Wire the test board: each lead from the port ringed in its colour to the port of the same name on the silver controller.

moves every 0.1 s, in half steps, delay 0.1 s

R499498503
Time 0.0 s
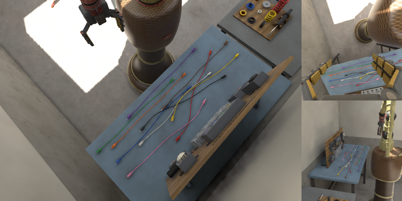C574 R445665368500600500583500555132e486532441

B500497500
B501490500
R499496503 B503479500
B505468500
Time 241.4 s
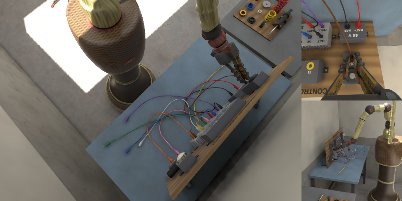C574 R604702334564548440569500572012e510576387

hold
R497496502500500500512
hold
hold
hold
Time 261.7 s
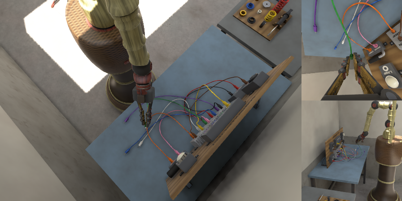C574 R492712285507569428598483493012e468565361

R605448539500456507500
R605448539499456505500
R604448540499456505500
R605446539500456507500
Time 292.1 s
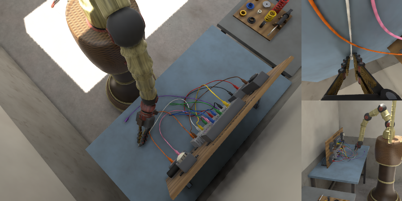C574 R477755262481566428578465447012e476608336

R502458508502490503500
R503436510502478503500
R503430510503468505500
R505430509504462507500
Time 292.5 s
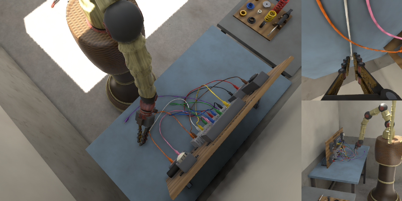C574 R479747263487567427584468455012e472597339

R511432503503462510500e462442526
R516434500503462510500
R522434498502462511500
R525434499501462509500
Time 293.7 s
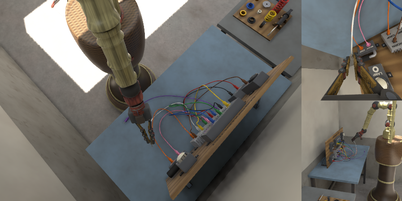C574 R494709262530570435594488530012e455566353

R540444490495462508500
R546450484495462508500
R550460479495460508500
R553476472494460506500
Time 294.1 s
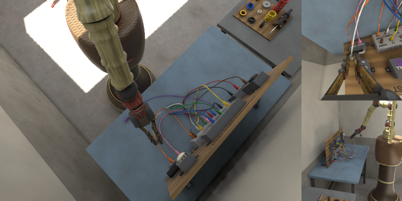C574 R502699259542570442584494554012e455560350

R556494469496464505500
R553512468497474502500
R547516469498486501500
R527512483
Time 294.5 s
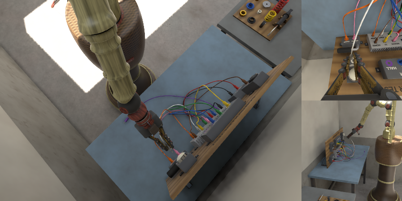C574 R513700253551570451570499571012e459563340

hold
R500496504497500499500
R498494504
hold
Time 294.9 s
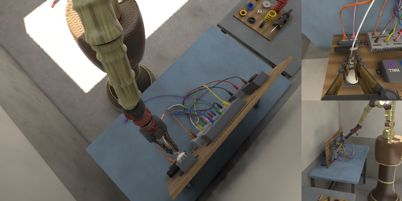C574 R515701251552570451570499572012e460564340

hold
R509498492502500499500
R515496486
R517494485
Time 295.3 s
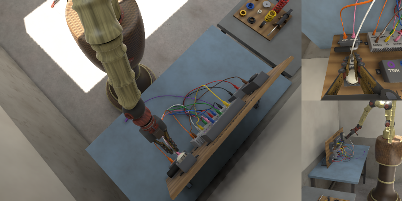C574 R516701250552570451570499572012e461564338

R514496489
R511494491
R509494492
R506494494
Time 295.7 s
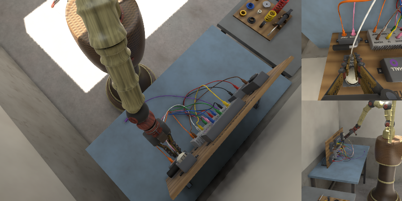C574 R519701248552570451570498572012e462564337

R504494495
hold
hold
R502494499487502487500
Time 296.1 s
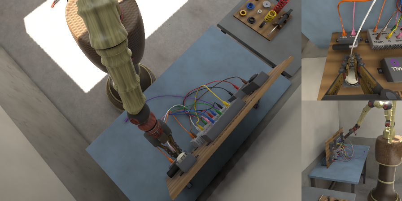C574 R520701247552571452570498572012e462565337

R500496500477502474500e488542503
R498494501470502469500
R501490497475500473500
R506486491483500484500
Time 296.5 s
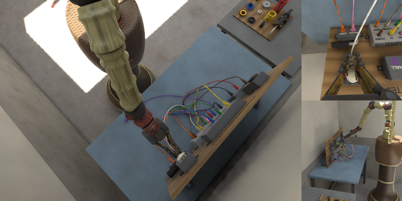C574 R520701247561554442570498571012e460574337

R512484486493500492500
R514486485
R516488483
R516490483
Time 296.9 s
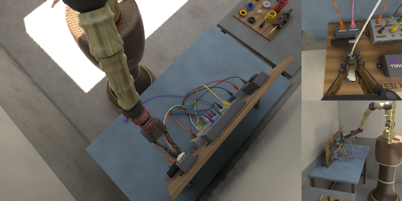C574 R520701247563550440570497571012e460575337

R516492483
R511494487
R504496495
R498496501
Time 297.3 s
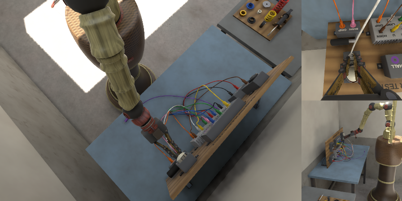C574 R521701246563549440570497571011e460575336

R496496505
R494496506
hold
hold
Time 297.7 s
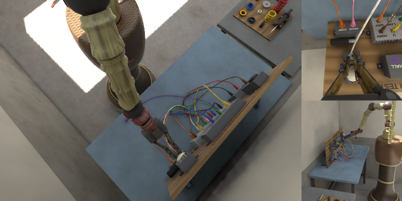C574 R520701246564548440570497571011e459575337

R497498502500500500510
R500498500500500500507
R498500501498498501500
R498502504497498502500
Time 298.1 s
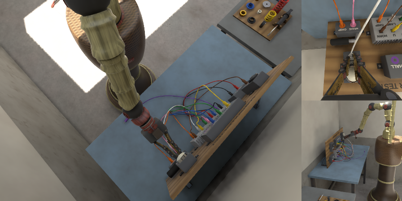C574 R520701246564548439570497571011e460576336

R496504505498498504500
R494504506
R496498505498498501500
hold
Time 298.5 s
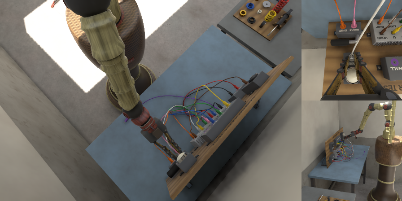C574 R520702247564548440569499572019e459576336

hold
R498496501500500500482
hold
hold
hold
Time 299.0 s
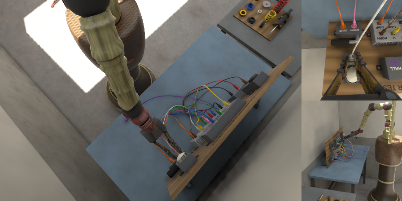C574 R520702247564548440569500573019e459576336

hold
hold
hold
hold
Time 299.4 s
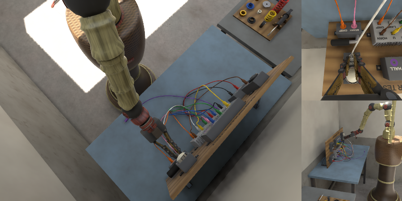C574 R520702247564548440569500573013e459576336

hold
hold
hold
R503492498
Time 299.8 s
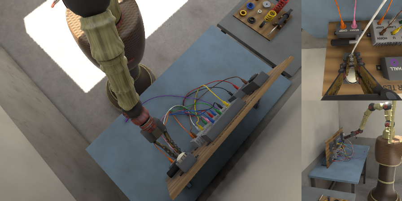C574 R520702247564548440569500573012e459576336

R508486493
R513482487
R517478482
R521480480
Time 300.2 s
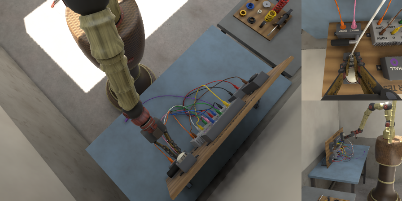C574 R520702247563550441569499572012e460575336

R520484479
R520486479
R520488479
R514490485
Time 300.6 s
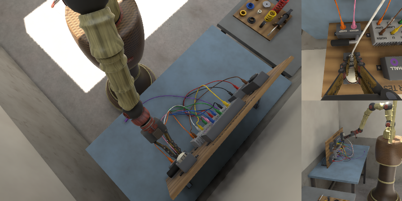C574 R520702247563550441569499572012e460576336

R508492490
R502494496
R498496501
R499496503
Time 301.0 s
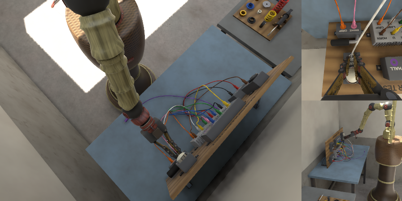C574 R520702247564548440569500573012e460576336

R499496503
hold
hold
R498496501500500500512
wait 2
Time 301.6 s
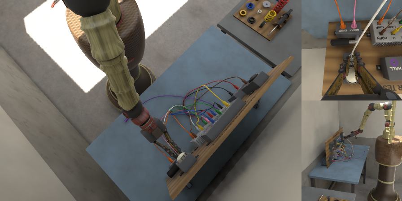C574 R520702247564548440569500573012e459576336

hold
hold
R499496503
R489492513
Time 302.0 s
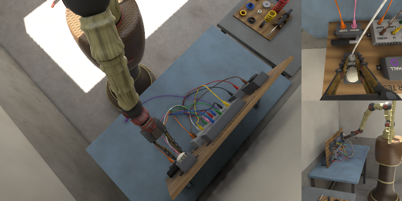C574 R520702247564548440569500573024e459576336

R470482532
R448472550500504500500
R433462564501512497500
R428458567504522495500
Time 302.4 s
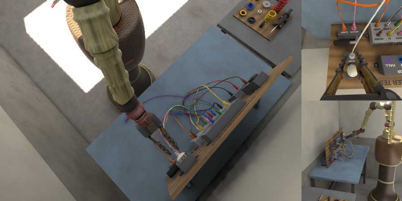C574 R511698255562548438571499570024e455569342

R431456563506530494500
R435466558508536493500
R436486560509540495500
R433510559509542495500e505490546
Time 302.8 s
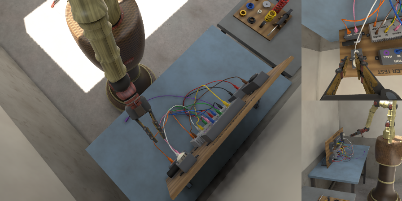C574 R497691267548549427585493552024e452560355

R435532558509542495500
R437548554509540492500
R442556551509540492500
R443562549509542492500e535532481
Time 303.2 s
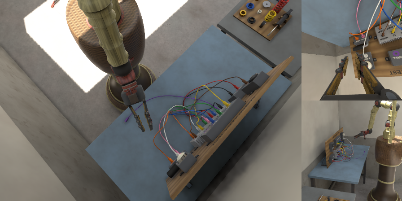C574 R485700278530552420596486526024e454563359

R444564550509542492500e541536475
R446564549509540492500e542540472
R446564549508540490500e543542471
R445562548508540490500e545542470
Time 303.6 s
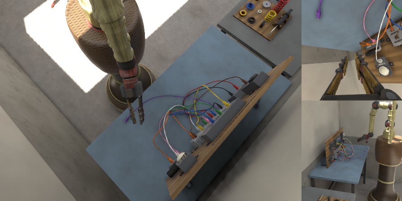C574 R475713287510556418598479498024e462570354

R445562548510540489500e542546470
R444566543509540488500
R447568539509538488500e533554470
R449576531509538488500
